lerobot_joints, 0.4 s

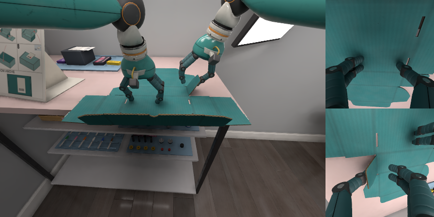R joints 67 32 -45 66 67 -76 -53, 607 -102 854, 19 29 -94, -3 96 29, 39, tips 0 -29 146, 12 28 146, -12 27 146. L joints 74 32 -68 80 62 -77 -31, 543 60 820, 22 -4 -98, 6 100 -3, 73, tips 0 46 145, 12 -43 146, -12 -45 146. Torso joints 480. Base. Head 0 38. Camera 192 0 1047, 79 0 -61, 0 -100 0
{"right_j1.pos": 67.5, "right_j2.pos": 32.3, "right_j3.pos": -45.2, "right_j4.pos": 66.0, "right_j5.pos": 67.3, "right_j6.pos": -76.2, "right_j7.pos": -53.2, "right_grip.pos": 31, "right_thumb_x.pos": 0.0, "right_thumb_y.pos": -29.0, "right_thumb_z.pos": 145.8, "right_index_x.pos": 11.5, "right_index_y.pos": 27.7, "right_index_z.pos": 146.5, "right_middle_x.pos": -11.5, "right_middle_y.pos": 27.3, "right_middle_z.pos": 146.2, "left_j1.pos": 74.0, "left_j2.pos": 31.9, "left_j3.pos": -67.7, "left_j4.pos": 79.7, "left_j5.pos": 61.9, "left_j6.pos": -77.2, "left_j7.pos": -30.6, "left_grip.pos": 58, "left_thumb_x.pos": 0.0, "left_thumb_y.pos": 46.1, "left_thumb_z.pos": 145.2, "left_index_x.pos": 11.5, "left_index_y.pos": -43.0, "left_index_z.pos": 145.5, "left_middle_x.pos": -11.5, "left_middle_y.pos": -44.7, "left_middle_z.pos": 146.4, "t1.pos": 480.1, "forward.pos": 0.0, "left.pos": 0.0, "turn_left.pos": 0.0, "pan.pos": 0.0, "tilt.pos": 38.1}

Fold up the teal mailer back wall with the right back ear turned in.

{"right_j1.pos": 77.5, "right_j2.pos": 23.1, "right_j3.pos": -55.4, "right_j4.pos": 59.0, "right_j5.pos": 55.9, "right_j6.pos": -84.8, "right_j7.pos": -43.8, "right_grip.pos": 30, "right_thumb_x.pos": 0.0, "right_thumb_y.pos": -27.5, "right_thumb_z.pos": 145.6, "right_index_x.pos": 11.5, "right_index_y.pos": 28.2, "right_index_z.pos": 146.5, "right_middle_x.pos": -11.5, "right_middle_y.pos": 27.6, "right_middle_z.pos": 146.3, "left_j1.pos": 73.7, "left_j2.pos": 31.2, "left_j3.pos": -68.9, "left_j4.pos": 78.6, "left_j5.pos": 60.5, "left_j6.pos": -76.8, "left_j7.pos": -30.3, "left_grip.pos": 61, "left_thumb_x.pos": 0.0, "left_thumb_y.pos": 46.1, "left_thumb_z.pos": 146.1, "left_index_x.pos": 11.5, "left_index_y.pos": -50.5, "left_index_z.pos": 148.6, "left_middle_x.pos": -11.5, "left_middle_y.pos": -45.2, "left_middle_z.pos": 146.2, "t1.pos": 478.5, "forward.pos": 0.0, "left.pos": 0.0, "turn_left.pos": 0.0, "pan.pos": 0.0, "tilt.pos": 38.0}
